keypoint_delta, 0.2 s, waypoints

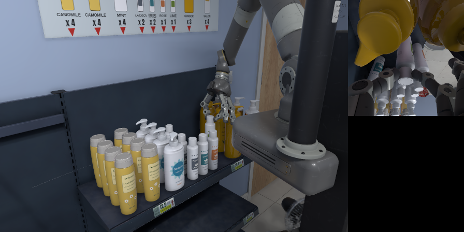R 166 385 1074, -26 91 -31, 70 -5 -71, 22, tips 0 -25 175, 30 94 176, 0 21 178, -30 95 176. Base. Camera 601, -1 33 94, 100 3 0

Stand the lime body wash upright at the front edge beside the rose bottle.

R530505486514500484495501507t500510497i500500500m500485495r500500500 B500500500
